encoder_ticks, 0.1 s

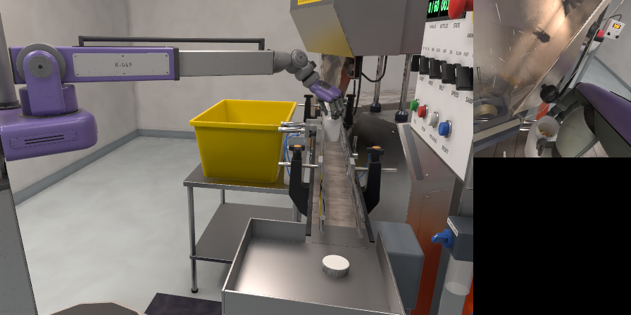R joints 11 88 295 -27 -54 75, 925 -208 102, 36 11 -93, 34 -94 2, 31, tips 15 20 122, 20 68 123, 4 65 123, -12 65 119, -28 64 108. Torso joints 687. Camera -88 -1136 373, 52 80 -31, 84 -54 0
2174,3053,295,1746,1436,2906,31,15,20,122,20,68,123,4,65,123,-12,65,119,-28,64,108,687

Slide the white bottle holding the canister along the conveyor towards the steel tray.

2174,3053,295,1746,1437,2906,14,16,34,119,21,61,122,4,64,123,-12,60,119,-28,63,108,687
